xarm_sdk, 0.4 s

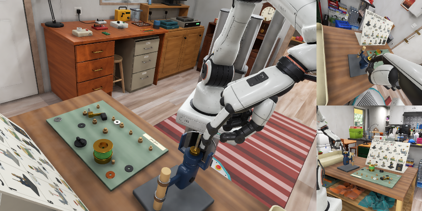R 536 145 185, -6 14 -99, 39 -91 -15, 0, tips 46 111 134, 41 155 173, 8 57 91, -14 53 84, -31 53 78. Base. Camera 1015 96 520, -79 -30 -53, -43 89 15
arm.set_servo_cartesian([536.0, 144.6, 184.9, -171.2, 0.2, 23.0])
arm.set_gripper_position(0)
arm.move_thumb(46.3, 110.6, 133.9)
arm.move_index(40.8, 154.8, 172.6)
arm.move_middle(7.5, 56.9, 90.9)
arm.move_ring(-13.9, 53.2, 83.6)
arm.move_little(-30.9, 53.3, 77.5)
base.move(0.0, 0.0, 0.0)

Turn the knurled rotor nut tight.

arm.set_servo_cartesian([550.9, 151.4, 186.2, -171.5, 0.0, 23.0])
arm.move_thumb(46.3, 110.9, 133.9)
arm.move_index(40.8, 156.1, 172.4)
arm.move_middle(7.6, 56.9, 90.9)
arm.move_ring(-14.0, 53.4, 83.2)
arm.move_little(-30.6, 53.3, 77.4)
base.move(0.0, -0.1, 0.0)
